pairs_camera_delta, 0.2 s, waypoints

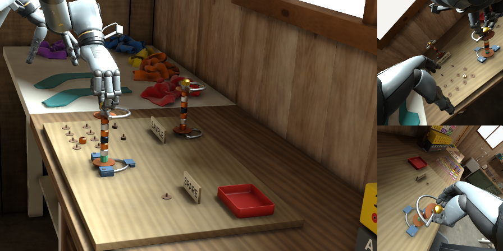R -200 -58 1517, -8 95 31, 49 30 -82, 29, tips 17 24 124, 26 69 125, 6 69 124, -13 40 66. L -365 -177 1687, -7 95 31, -97 0 -24, 96, tips 17 13 122, 29 -106 123, 6 -107 125, -18 -107 121. Base. Camera 630, 7 -95 -32

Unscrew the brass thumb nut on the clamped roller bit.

R: position x=-1 y=+0 z=+0 rotation rx=+0.4 ry=-0.2 rz=+0.2 grip=-1 thumb thumb_x=+0 thumb_y=+1 thumb_z=+0 index index_x=+0 index_y=+0 index_z=+0 middle middle_x=+0 middle_y=-1 middle_z=+0 ring ring_x=+0 ring_y=+0 ring_z=-1 | L: position x=+0 y=+0 z=+0 | base forward=+0 left=+0 turn_left=+0.0
